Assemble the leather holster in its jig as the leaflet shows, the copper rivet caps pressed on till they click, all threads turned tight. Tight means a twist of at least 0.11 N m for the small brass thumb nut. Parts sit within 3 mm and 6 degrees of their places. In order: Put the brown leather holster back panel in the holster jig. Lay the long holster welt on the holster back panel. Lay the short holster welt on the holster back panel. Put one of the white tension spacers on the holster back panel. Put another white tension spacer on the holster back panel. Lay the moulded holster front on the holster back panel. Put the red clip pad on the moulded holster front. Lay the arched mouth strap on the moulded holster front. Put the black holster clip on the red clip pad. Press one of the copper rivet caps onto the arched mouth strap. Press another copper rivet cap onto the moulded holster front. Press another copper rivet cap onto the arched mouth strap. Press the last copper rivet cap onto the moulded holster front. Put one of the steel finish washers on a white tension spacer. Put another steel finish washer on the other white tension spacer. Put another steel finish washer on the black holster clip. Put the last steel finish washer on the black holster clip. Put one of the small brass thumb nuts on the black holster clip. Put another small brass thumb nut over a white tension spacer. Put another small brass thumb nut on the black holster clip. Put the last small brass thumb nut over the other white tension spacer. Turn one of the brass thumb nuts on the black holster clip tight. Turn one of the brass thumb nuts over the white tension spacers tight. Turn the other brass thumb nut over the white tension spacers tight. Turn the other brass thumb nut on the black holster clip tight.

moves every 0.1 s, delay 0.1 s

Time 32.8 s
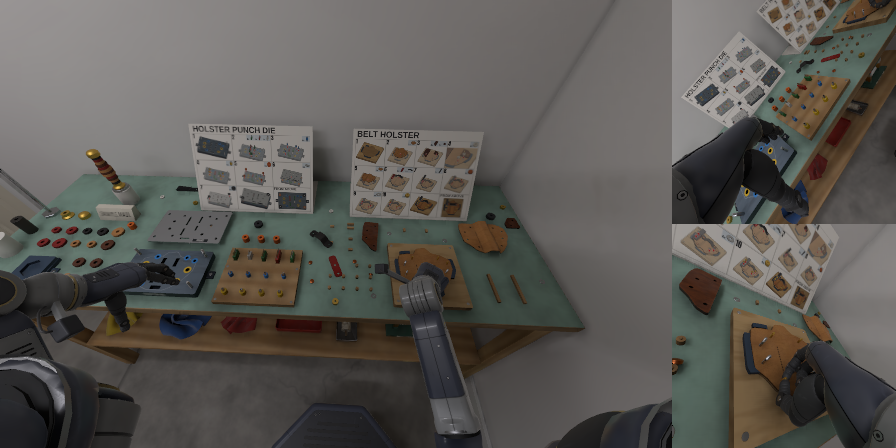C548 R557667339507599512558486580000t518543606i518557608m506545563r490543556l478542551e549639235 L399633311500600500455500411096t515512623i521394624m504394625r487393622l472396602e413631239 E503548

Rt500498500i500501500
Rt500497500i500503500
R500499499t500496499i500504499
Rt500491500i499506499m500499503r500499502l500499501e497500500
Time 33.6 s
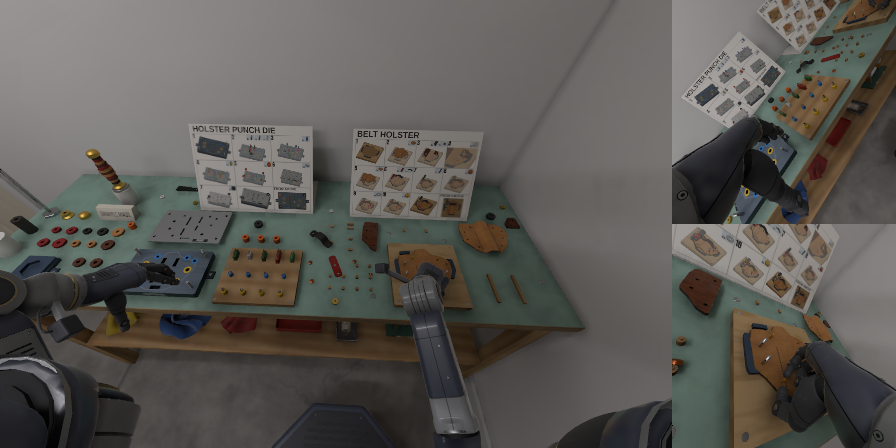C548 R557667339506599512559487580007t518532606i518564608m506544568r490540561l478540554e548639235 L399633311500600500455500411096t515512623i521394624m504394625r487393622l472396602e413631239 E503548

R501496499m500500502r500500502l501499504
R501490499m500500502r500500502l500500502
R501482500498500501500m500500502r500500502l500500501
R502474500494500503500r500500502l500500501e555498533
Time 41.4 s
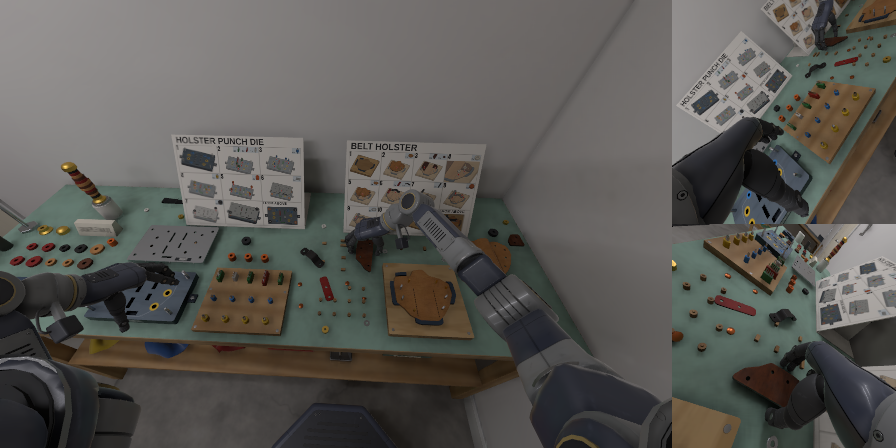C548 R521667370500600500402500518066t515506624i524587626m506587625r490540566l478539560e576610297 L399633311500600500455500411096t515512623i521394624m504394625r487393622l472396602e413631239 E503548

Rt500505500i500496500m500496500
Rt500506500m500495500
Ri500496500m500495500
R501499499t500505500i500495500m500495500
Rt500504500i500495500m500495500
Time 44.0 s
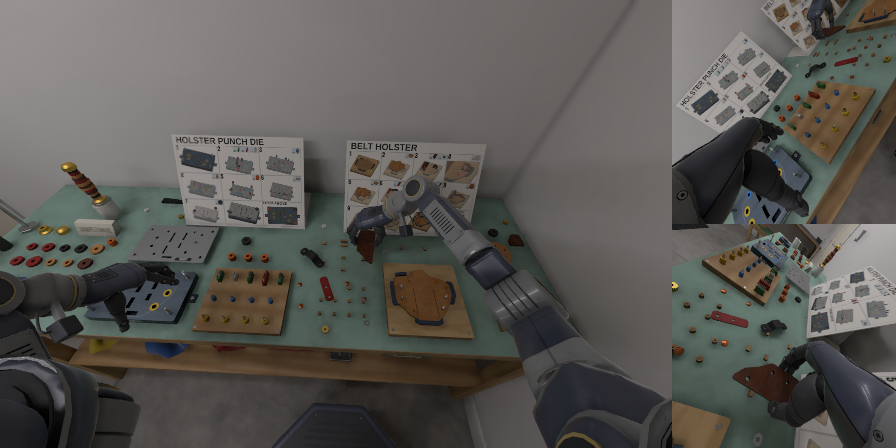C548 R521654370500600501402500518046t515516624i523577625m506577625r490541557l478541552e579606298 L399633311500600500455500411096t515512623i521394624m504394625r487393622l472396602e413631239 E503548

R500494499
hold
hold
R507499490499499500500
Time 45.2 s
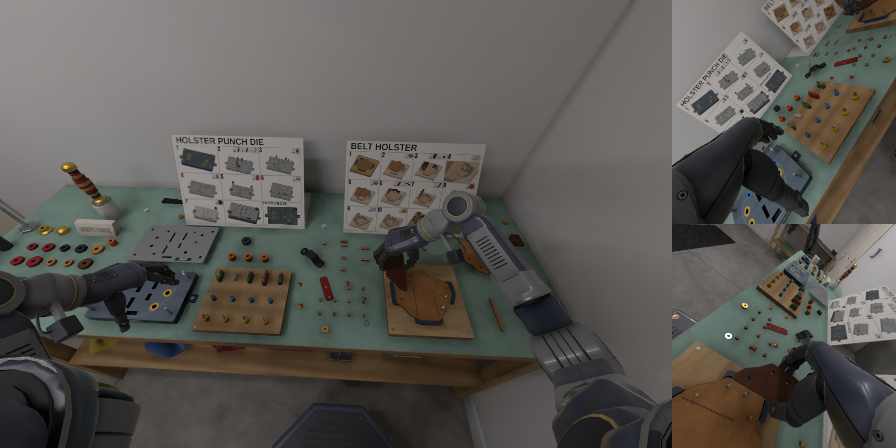C548 R540650343502600498400502507046t515516624i523576625m506577625r490542556l478542551e594615279 L399633311500600500455500411096t515512623i521394624m504394625r487393622l472396602e413631239 E503548

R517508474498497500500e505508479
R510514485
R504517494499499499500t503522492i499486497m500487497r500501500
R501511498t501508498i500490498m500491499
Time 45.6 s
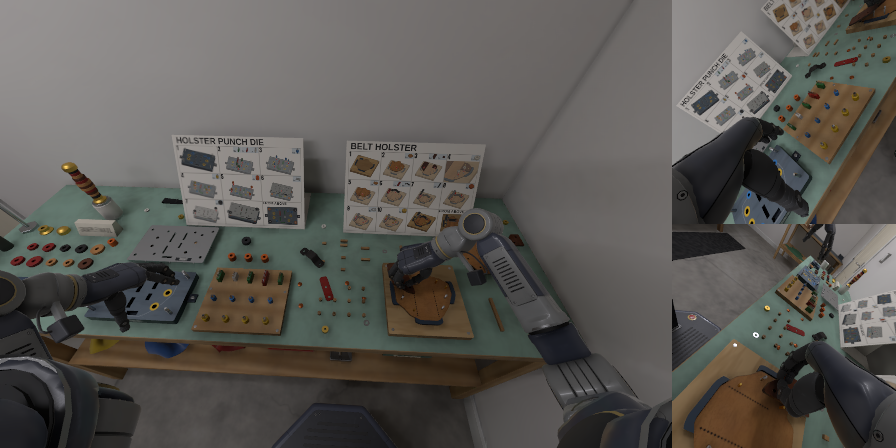C548 R546655334502600496400502503000t517549615i522560622m506561620r490542556l478542551e597619269 L399633311500600500455500411096t515512623i521394624m504394625r487393622l472396602e413631239 E503548

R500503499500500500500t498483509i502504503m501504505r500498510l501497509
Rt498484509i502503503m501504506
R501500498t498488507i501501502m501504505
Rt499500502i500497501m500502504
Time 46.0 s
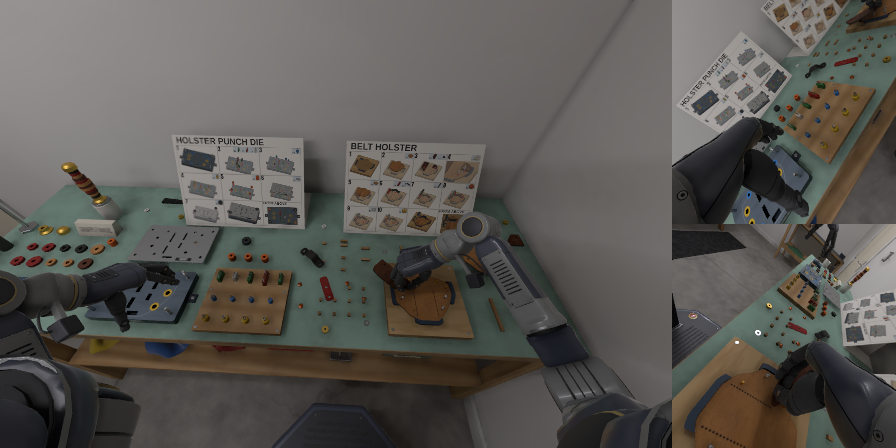C548 R546656334503600496400503503006t515537624i524561625m506555622r490540565l479539559e596620268 L399633311500600500455500411096t515512623i521394624m504394625r487393622l472396602e413631239 E503548

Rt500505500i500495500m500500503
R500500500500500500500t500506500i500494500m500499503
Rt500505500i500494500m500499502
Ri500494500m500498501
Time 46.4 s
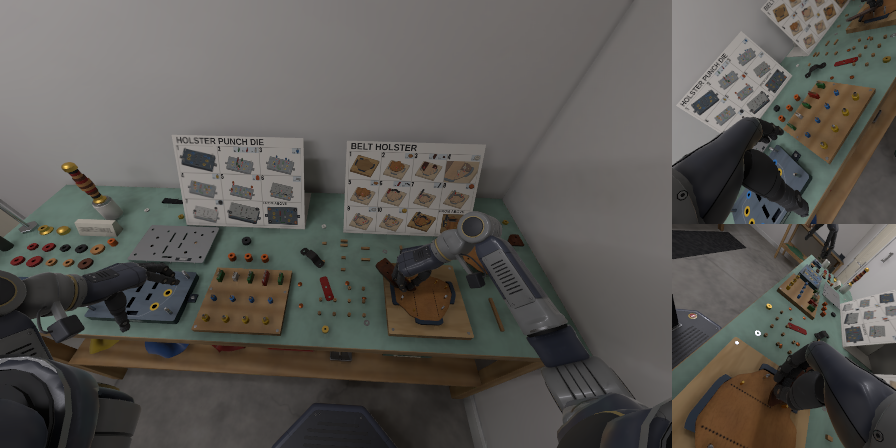C548 R546656334502600497400503503000t515541625i524555626m506552624r490540566l479539560e596620268 L399633311500600500455500411096t515512623i521394624m504394625r487393622l472396602e413631239 E503548

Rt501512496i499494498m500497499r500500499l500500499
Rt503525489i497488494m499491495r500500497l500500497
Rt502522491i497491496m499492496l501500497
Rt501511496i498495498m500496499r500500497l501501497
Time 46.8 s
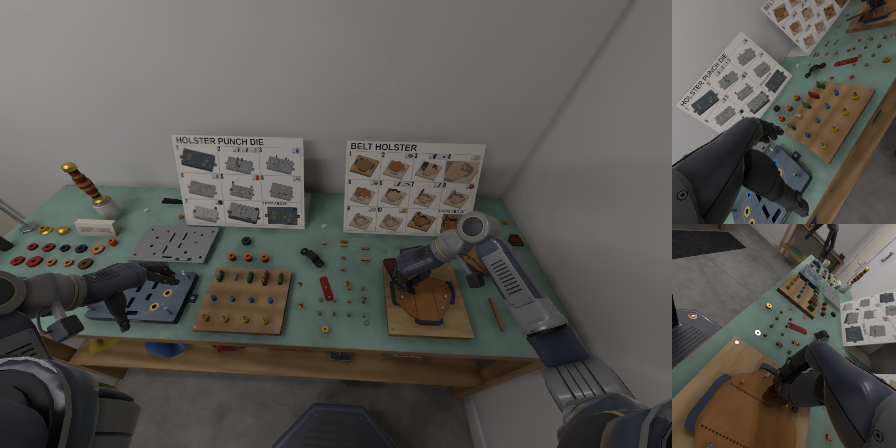C548 R546656334503600497400503503000t515546624i524551625m505549624r490540564l479539558e596620268 L399633311500600500455500411096t515512623i521394624m504394625r487393622l472396602e413631239 E503548

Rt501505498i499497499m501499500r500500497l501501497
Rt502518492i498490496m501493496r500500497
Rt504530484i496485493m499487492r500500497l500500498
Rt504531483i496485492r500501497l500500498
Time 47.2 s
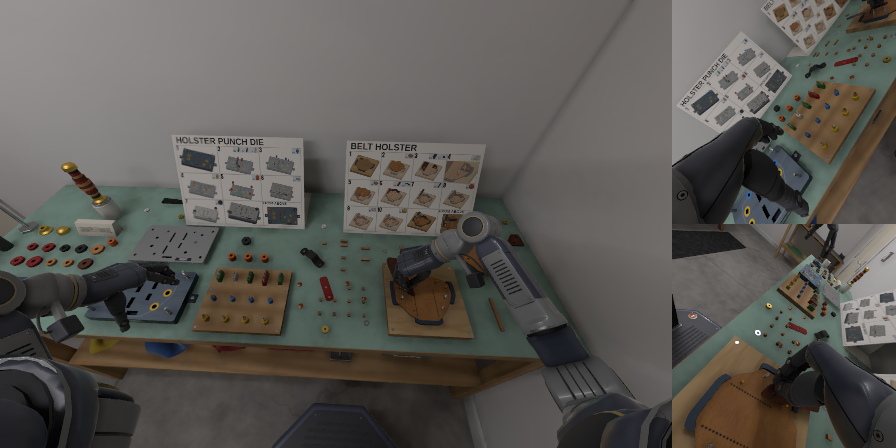C548 R546656334503600496400503503000t516545624i524551625m507549624r490540560l479540555e596620268 L399633311500600500455500411096t515512623i521394624m504394625r487393622l472396602e413631239 E503548

Rr500500498
R500498499t503523487i500487493m498490494
R500496499t501508495i503494497m499499498r500500503l500500502
R501495499t500492501i502502500m499507501r500500504l500499506
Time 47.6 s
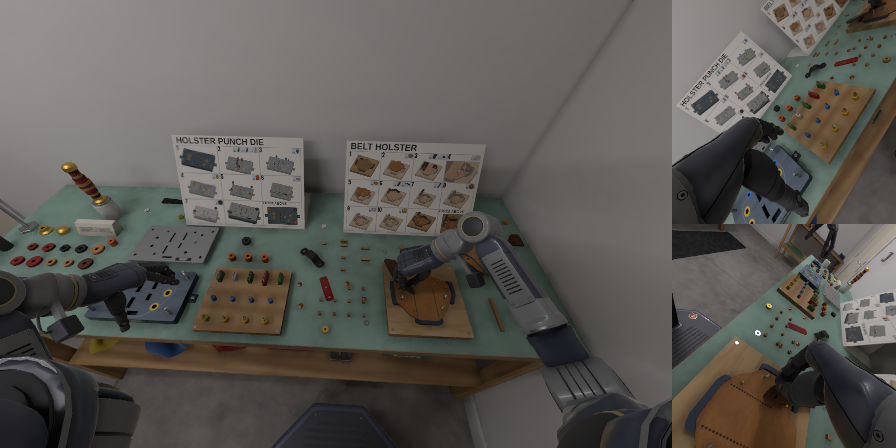C548 R546655334503600496400503503000t516547623i523553625m507549624r490540558l479540553e596620268 L399633311500600500455500411096t515512623i521394624m504394625r487393622l472396602e413631239 E503548

R501495499t499492502i500502501m500506502l500499505
R500494499t499485502i501508500m500511502r500500502l500499504
R500493499t499481501i501514500m500517501r500500502
R500491499t500476500i500517500m500521500r500500502
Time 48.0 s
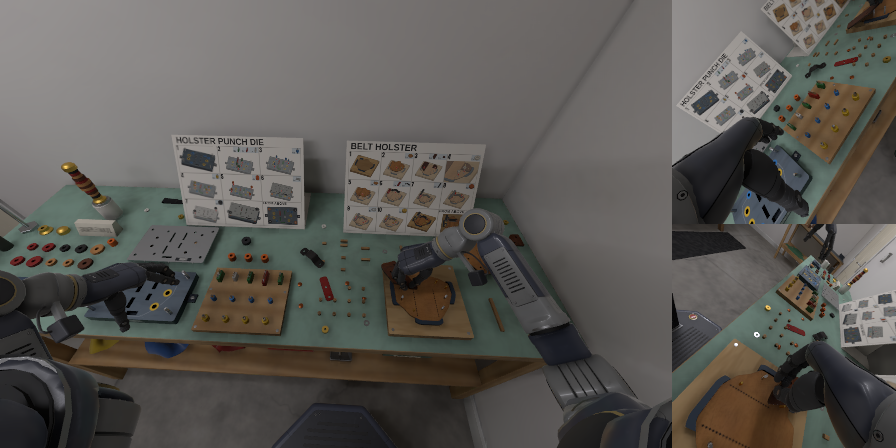C548 R546653333503600496400503503008t515535624i524558625m507559625r490540563l478539559e597619269 L399633311500600500455500411096t515512623i521394624m504394625r487393622l472396602e413631239 E503548

R500489500t500474500i499522501m500524500r500500502
R499490503500498500500t500481500i500521500m500519500r500500502
R498492507501496501500
R497495510501494501500m500504500
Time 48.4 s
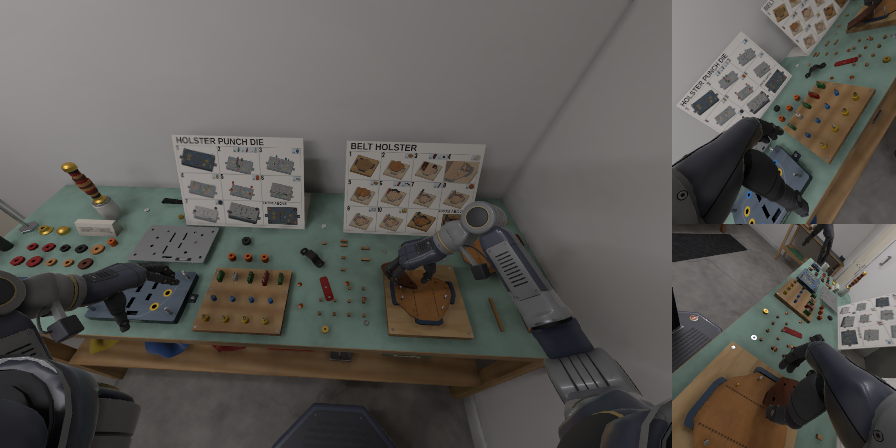C548 R546649335503600497400503501063t515508625i524585626m506586625r490540565l478539559e597618271 L399633311500600500455500411096t515512623i521394624m504394625r487393622l472396602e413631239 E503548

R497496512501494501500
R496497512501494501500
R496497512502494501500
R497497512502494501500
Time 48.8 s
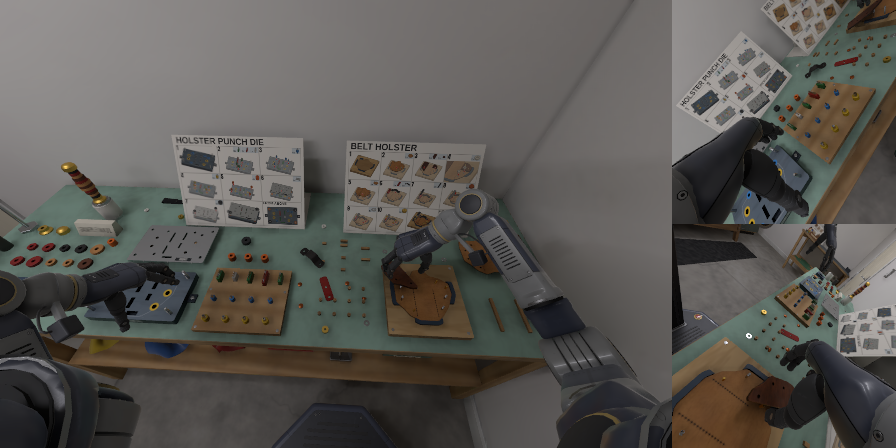C548 R544648340501600498400501491068t515505625i524588625m506588625r490540566l478539559e597614277 L399633311500600500455500411096t515512623i521394624m504394625r487393622l472396602e413631239 E503548

R497497512501493501500
R498498508
hold
R500499499501500500500
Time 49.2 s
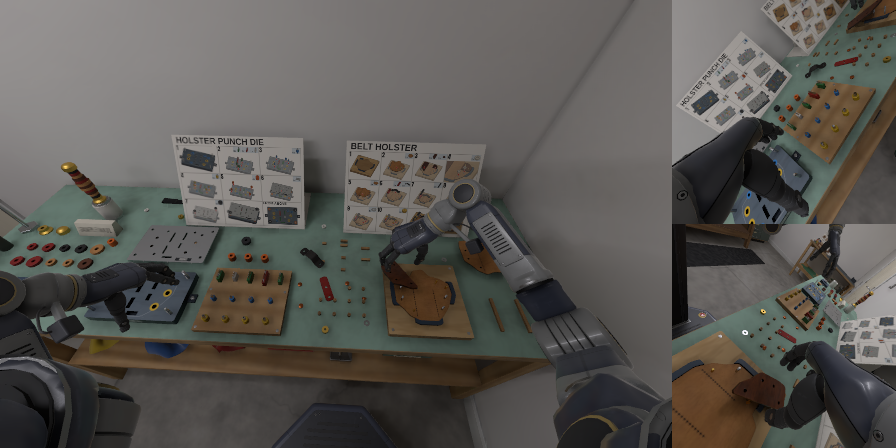C548 R543647345500600499401500484068t515505625i524588625m506588625r490540566l478539559e595611283 L399633311500600500455500411096t515512623i521394624m504394625r487393622l472396602e413631239 E503548

hold
hold
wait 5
R500500498
hold
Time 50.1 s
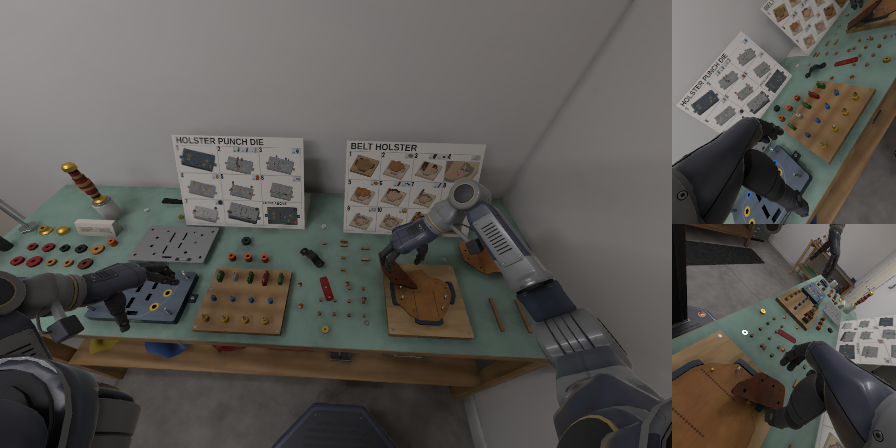C548 R543647345500600500401500484068t515505625i524588625m506588625r490540566l478539559e595611283 L399633311500600500455500411096t515512623i521394624m504394625r487393622l472396602e413631239 E503548

hold
R499503501494496498500t500501500i500499500m500499500
R498507503489491497500
R497509504487490496500
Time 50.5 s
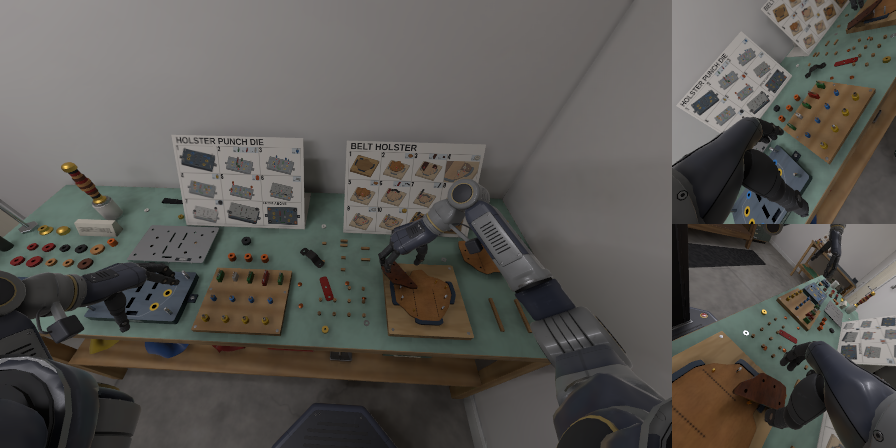C548 R543647345501600496402501482067t515506625i524588625m506588625r490540566l478539559e594610286 L399633311500600500455500411096t515512623i521394624m504394625r487393622l472396602e413631239 E503548

R497509503488491496500
R497510502490492497500
R498513501493494498500
R499517500
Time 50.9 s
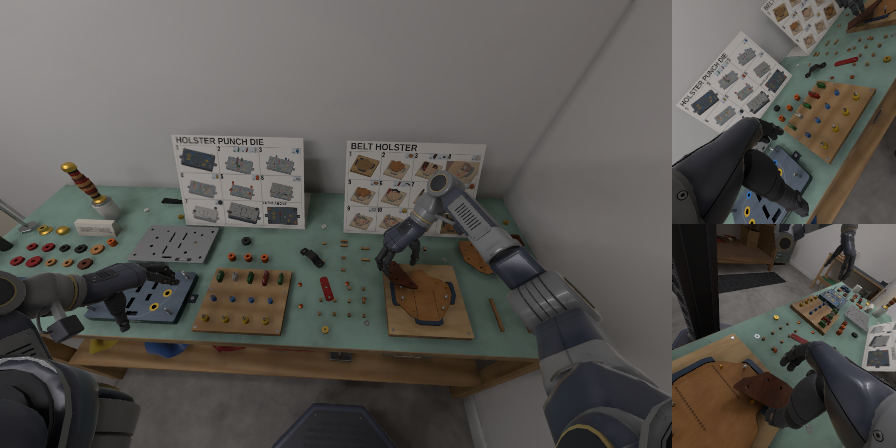C548 R542652346508597479405501468066t515506625i524588625m506587625r490540566l478539559e586603297 L399633311500600500455500411096t515512623i521394624m504394625r487393622l472396602e413631239 E503548

R500519499499499499500
R501515499e495500502
R501509499e499499501
R501504499
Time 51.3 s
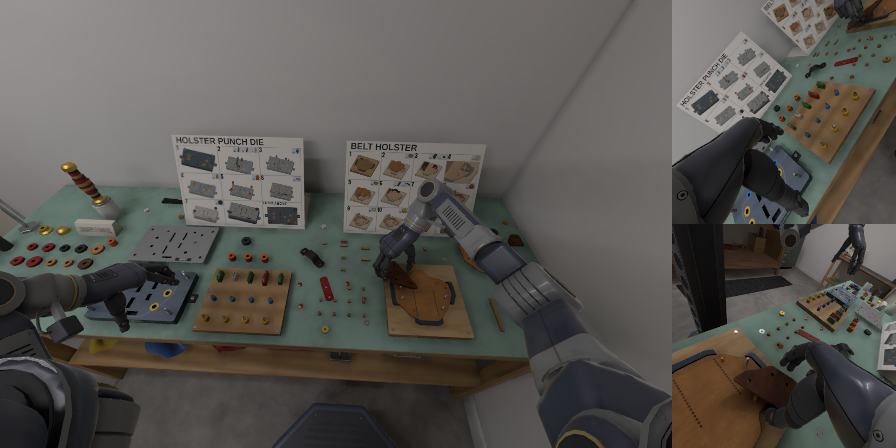C548 R541659346511596475406501465066t515506625i524587625m506587625r490540566l478539559e582603299 L399633311500600500455500411096t515512623i521394624m504394625r487393622l472396602e413631239 E503548

hold
hold
Rt500504500i500496500m500496500
Ri500495500m500495500
Rt500504500i500495500m500495500
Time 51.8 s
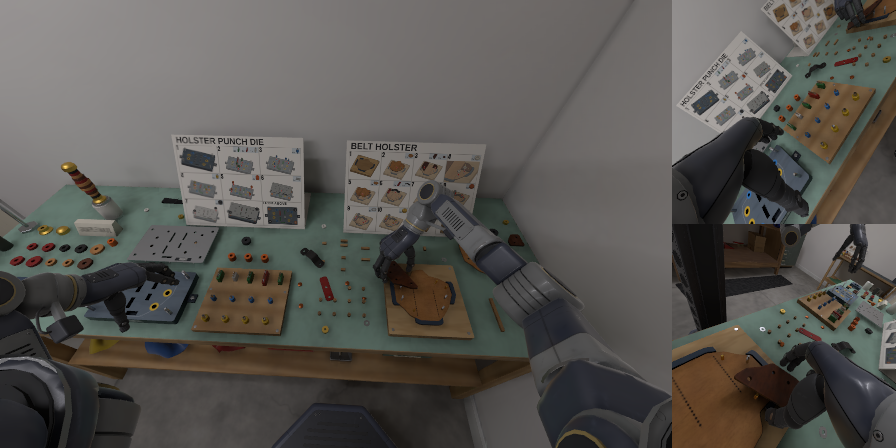C548 R541660346511596476406501465064t515507625i524587625m506586625r490540566l478539559e582603299 L399633311500600500455500411096t515512623i521394624m504394625r487393622l472396602e413631239 E503548

Rt500504500i500495500m500495500
Rt500504500i500495500m500495500
Rt500504500i500495500m500495500
Rt500504500i500495500m500495500
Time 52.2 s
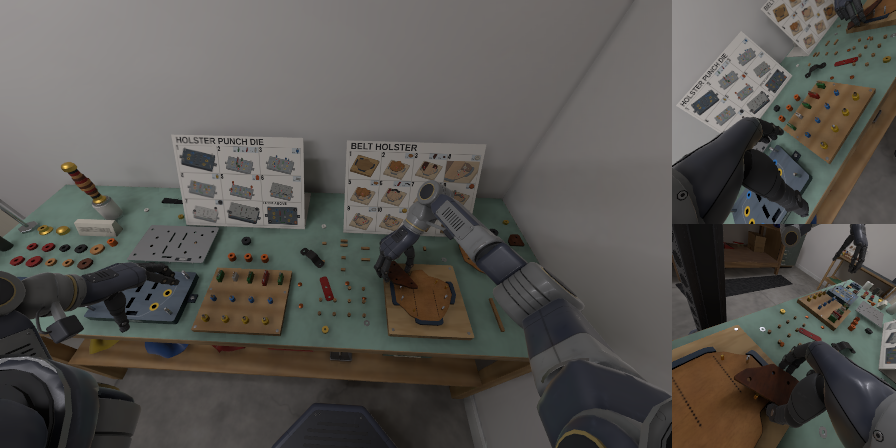C548 R541660346510596476406501465052t515512625i524580626m506580625r490540566l478539559e582603299 L399633311500600500455500411096t515512623i521394624m504394625r487393622l472396602e413631239 E503548

Rt500499500i500495500m500500499
Rt500506499i500497499m500497499
Rt501520497i499492499m500491498r500500498l501501498
Rt503533492i498487497m499485496r500500497
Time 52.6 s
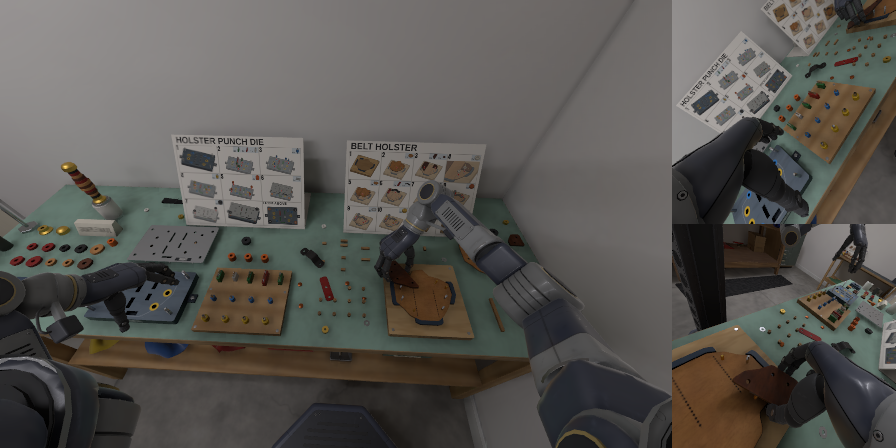C548 R541660346510596476406501465049t515512625i524576625m506578625r490540566l478539559e582603299 L399633311500600500455500411096t515512623i521394624m504394625r487393622l472396602e413631239 E503548

Rt503535491i498484497m499484495l501501497
Rt503535491i498481496m499482495r500500497
Rm500481495r500500497l500500498
Rr500500497l500500498
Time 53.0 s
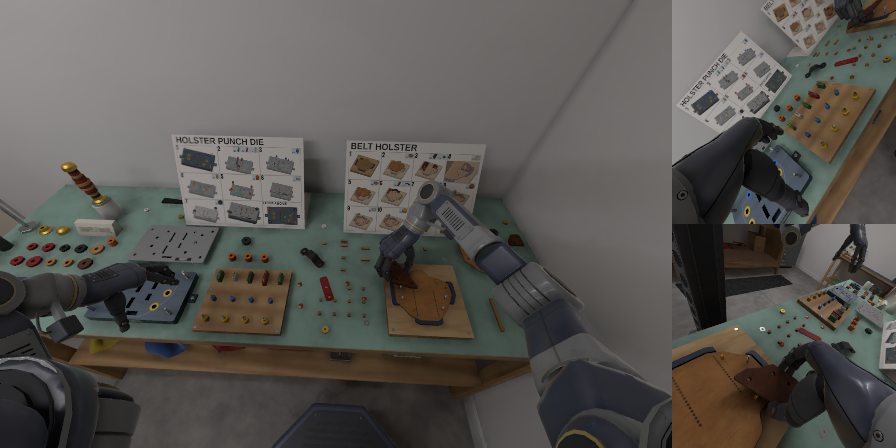C548 R541660346510596476406501465046t515515624i523576625m506577625r490540562l479540556e582603299 L399633311500600500455500411096t515512623i521394624m504394625r487393622l472396602e413631239 E503548

Ri499482496m500483495r500500497l500500498
R500499499
R500496499t503536490r500501497l500501498
R500494499
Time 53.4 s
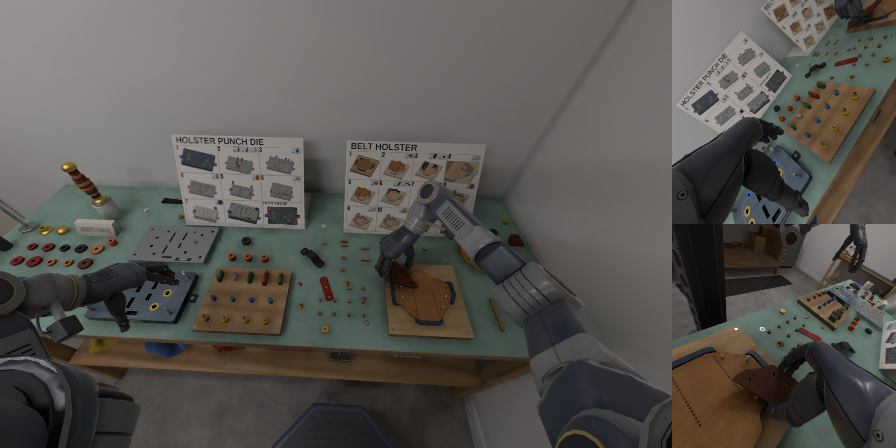C548 R541660346510596476406501465046t515515624i524575625m506576625r491540559l479540554e582603299 L399633311500600500455500411096t515512623i521394624m504394625r487393622l472396602e413631239 E503548

R501493499
R501492499i498483496r499501499l500501498
R500490499
R500487499
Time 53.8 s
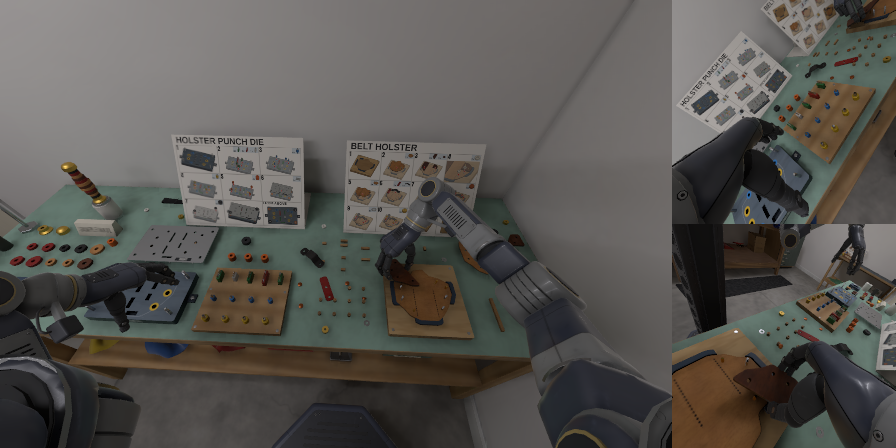C548 R541658346511596476406501465046t515515624i524575625m507576625r490541557l478541552e583602299 L399633311500600500455500411096t515512623i521394624m504394625r487393622l472396602e413631239 E503548

R501483499r500502499
R501482499
R500488499
hold
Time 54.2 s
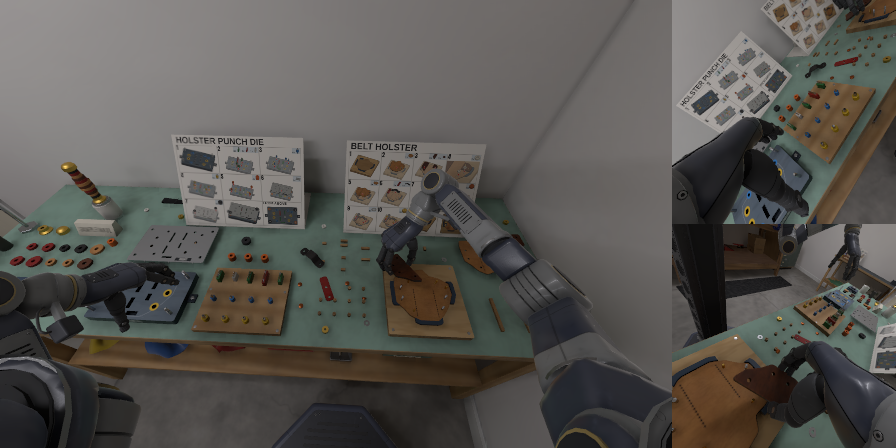C548 R542651346510597476406502465046t515515624i524575625m507576625r490543556l478542551e584601300 L399633311500600500455500411096t515512623i521394624m504394625r487393622l472396602e413631239 E503548

hold
hold
R504500489506508501500
R507500478512516502500
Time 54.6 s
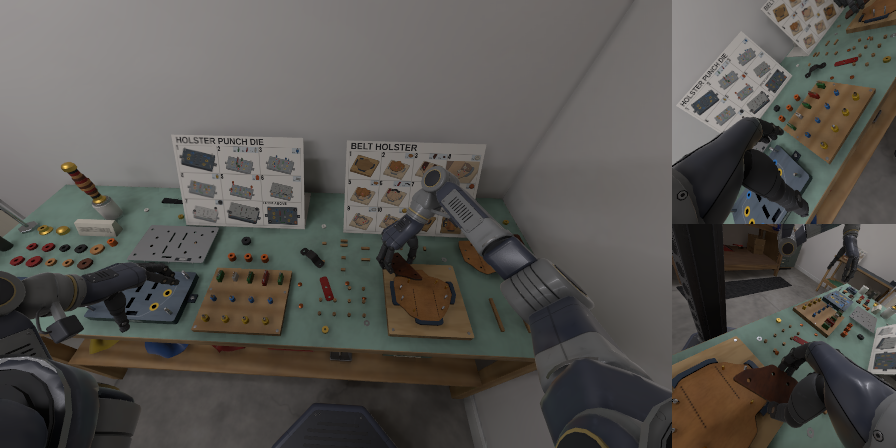C548 R541650346510597477406502466046t515515624i524575625m507576625r490543556l478542551e584601299 L399633311500600500455500411096t515512623i521394624m504394625r487393622l472396602e413631239 E503548

R510500473515520504500e532533442
R509500473516520504500
R506504478514517503500
R503508484510513502500
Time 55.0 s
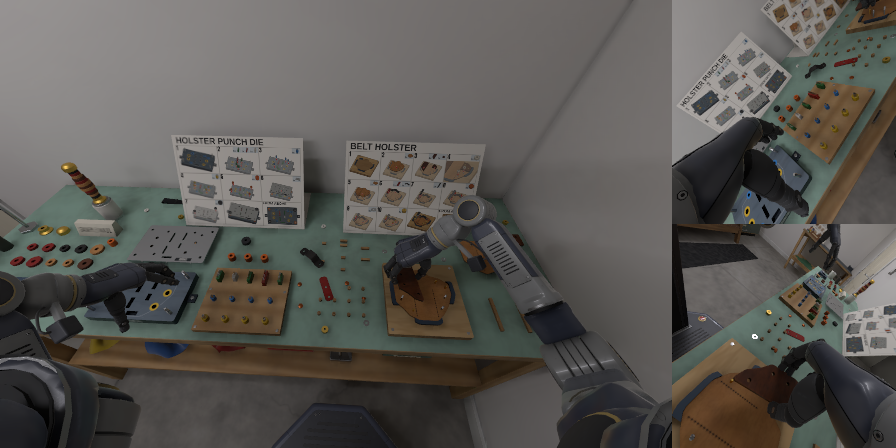C548 R545651336501600498400501496046t515515624i524575625m507576625r490543556l478542551e596615276 L398633311500600500455500411096t515512623i521394624m504394625r487393622l472396602e413631239 E503548

R501513491505507501500
R501514496
R501509497
hold
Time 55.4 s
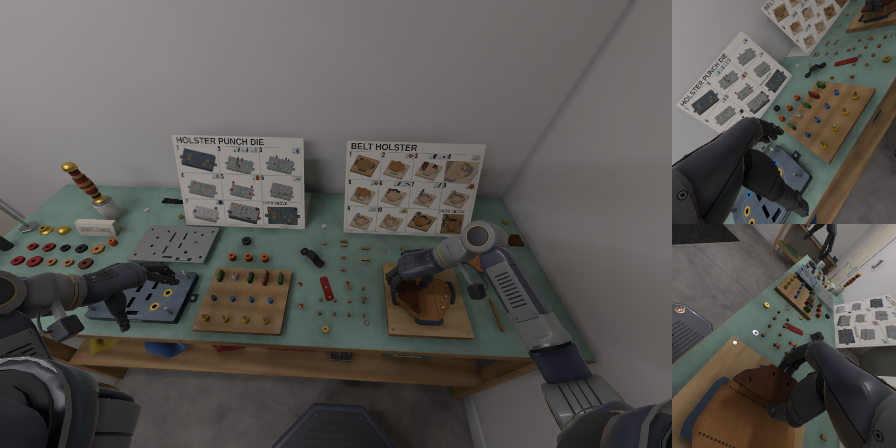C548 R546656333500600505400500505046t515515624i524575625m507576625r490543556l478542551e595623263 L399633311500600500455500411096t515512623i521394624m504394625r487393622l472396602e413631239 E503548

R500500499
hold
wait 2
R501500500
hold
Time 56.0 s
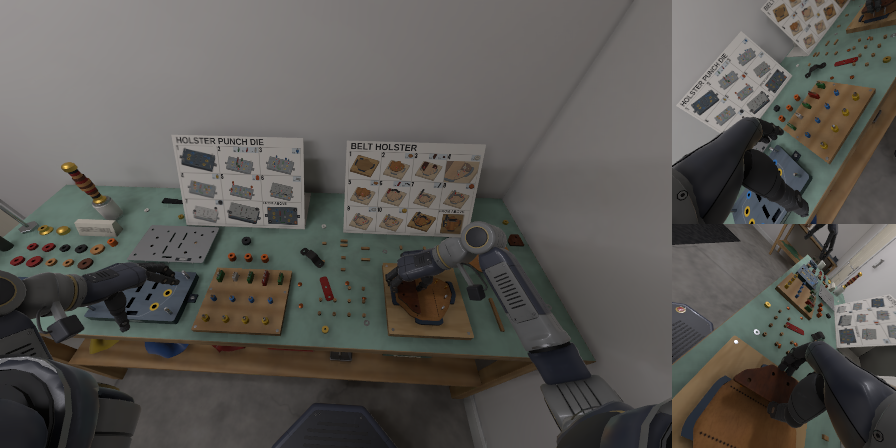C548 R546657333500600505400500505046t515515624i524575625m507576625r490543556l478542551e595623262 L399633311500600500455500411096t515512623i521394624m504394625r487393622l472396602e413631239 E503548

R501501499
R500503499
R500504499
R500504499m499482494
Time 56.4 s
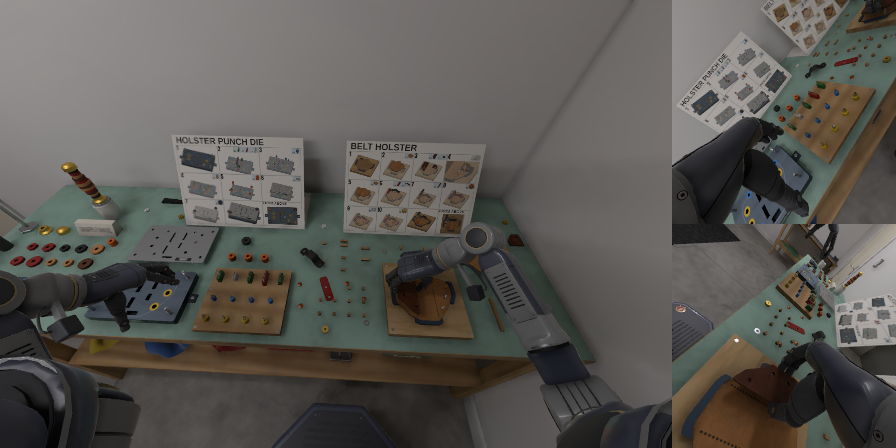C548 R546658333500600505400500505046t515515624i524575625m507576625r490543556l478542551e595623262 L399633311500600500455500411096t515512623i521394624m504394625r487393622l472396602e413631239 E503548

R500504499
R500505499
R501505499
R501505499
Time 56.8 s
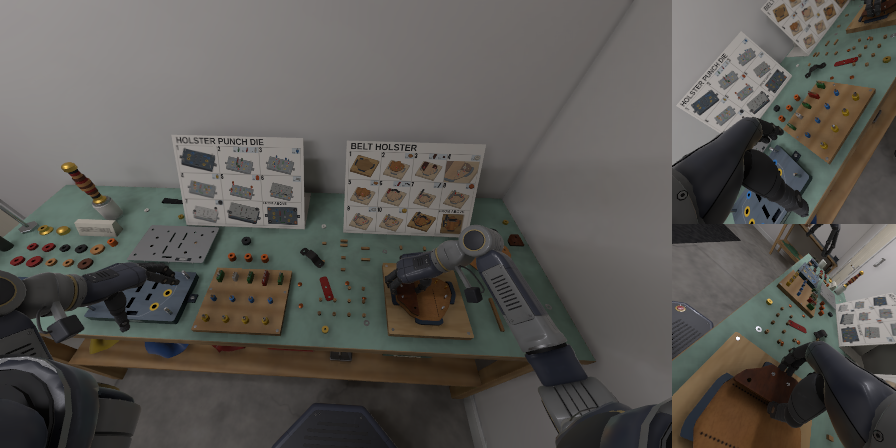C548 R546660333500600505400500505046t515515624i524575625m506576625r490543556l478542551e594624262 L399633311500600500455500411096t515512623i521394624m504394625r487393622l472396602e413631239 E503548

R500504499
R500502499
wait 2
Rt501519497i499491499m500491498
Rt500501500i500500501m500499500
Rt500499500i500502500m500501500
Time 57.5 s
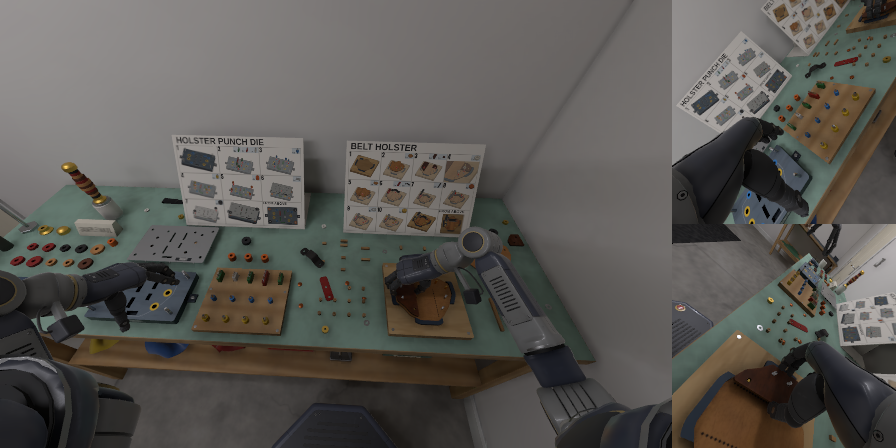C548 R546661333500600505400500505046t515514624i524575625m506576625r490543556l478542551e593625261 L399633311500600500455500411096t515512623i521394624m504394625r487393622l472396602e413631239 E503548

Rt500498500i500503500m500503500
Rt500498500i500505500m500504500
R500501499t500494500i500509500m500508500r500499502l500499501
Ri500512500r500496504l501498505
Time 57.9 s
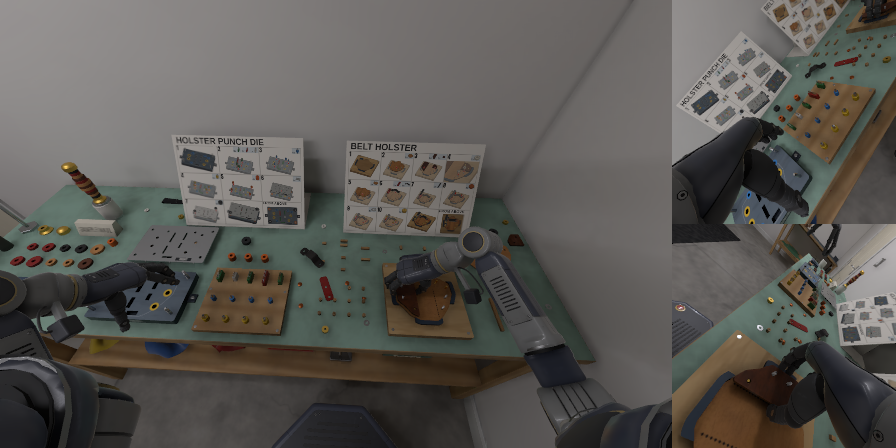C548 R546661333500600505400500505052t515511625i524576625m506579625r490543556l478542551e593624261 L399633311500600500455500411096t515512623i521394624m504394625r487393622l472396602e413631239 E503548

Rt500498500i500512500m500504500r500499505l500499504
Ri500505500r500499503l501498504
Rt500502500i500498500r500501504l500499504
Rl501499504
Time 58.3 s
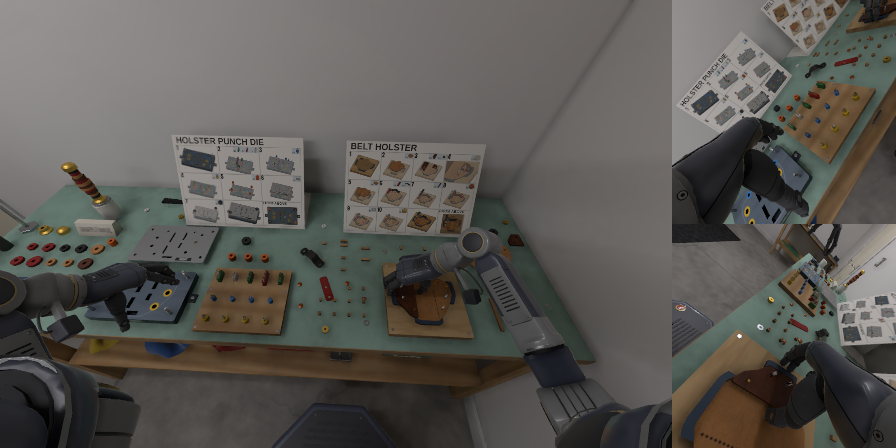C548 R546662333500600505400500505065t515507625i524589625m506585625r490541561l478540555e593625261 L399633311500600500455500411096t515512623i521394624m504394625r487393622l472396602e413631239 E503548

Rr500501503
R500497499i500499500r500500502
R500492499
R501486499r500499501
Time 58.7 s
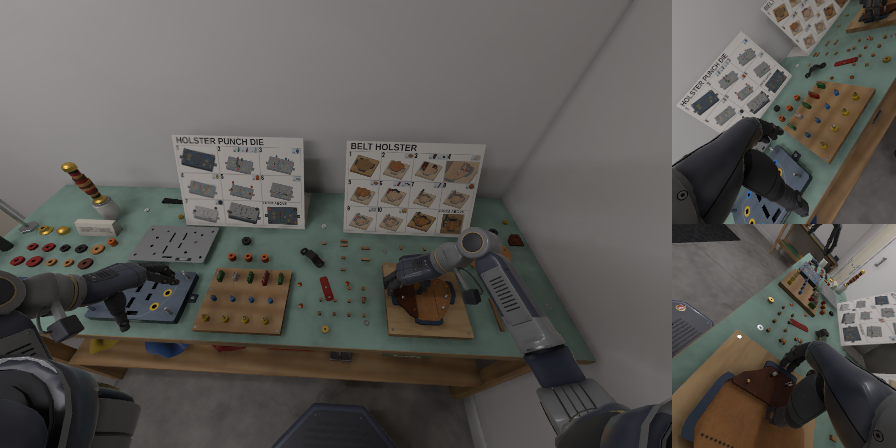C548 R546661333500600505400500505062t515508625i524586625m506585625r490542564l479539559e593625261 L399633311500600500455500411096t515512623i521394624m504394625r487393622l472396602e413631239 E503548

R501482499499500500500r500499501e508492508
R500480500497500500500
R500480500496500500500
R500484500
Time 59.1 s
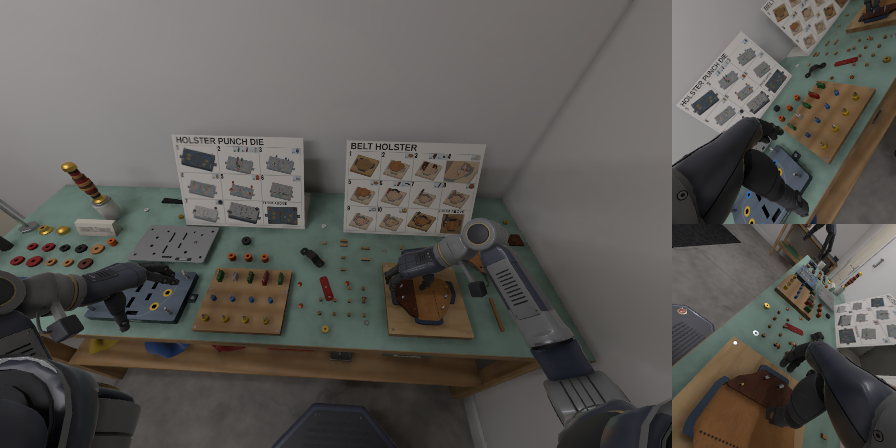C548 R546654333500600503400500505062t515508625i524586625m506585625r490540566l479539559e596621264 L399633311500600500455500411096t515512623i521394624m504394625r487393622l472396602e413631239 E503548

hold
R500498499
hold
hold
Rt500499500i500501500m500499500
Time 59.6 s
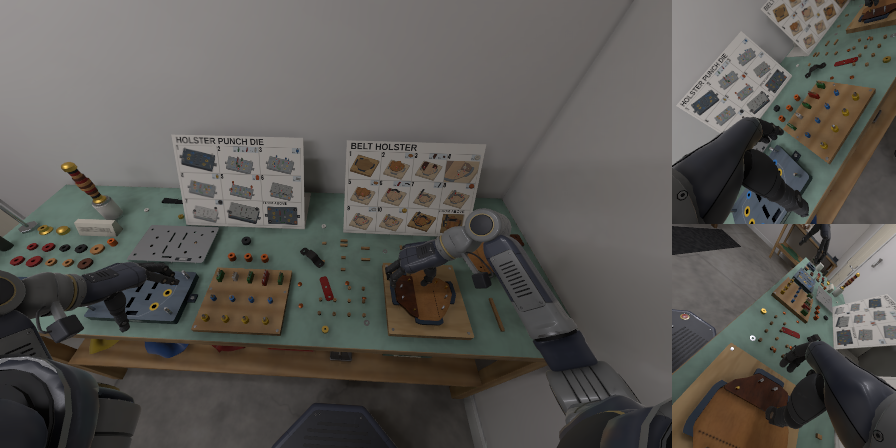C548 R546650333500600500400500505062t515508625i524586625m506585625r490540566l479539559e597620267 L399633311500600500455500411096t515512623i521394624m504394625r487393622l472396602e413631239 E503548

Rt500495501i498506501m499488496
Rt500488500i495513500m499470481
Rt500483499i494516499m499465463
Rt500485498i494513498m500474461
Rm500490473
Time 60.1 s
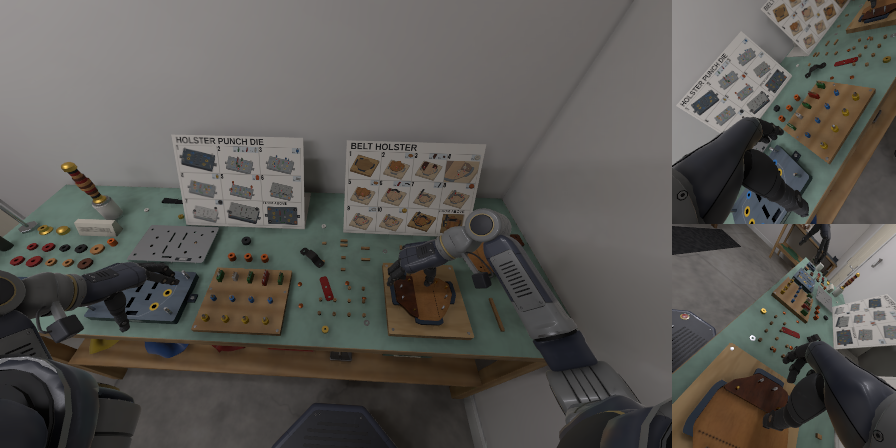C548 R546650333500600500400500505066t515496625i519599626m505555605r490540566l479539559e597620266 L399633311500600500455500411096t515512623i521394624m504394625r487393622l472396602e413631239 E503548

Rm501496486
Rm501498493
Rm501499496
hold
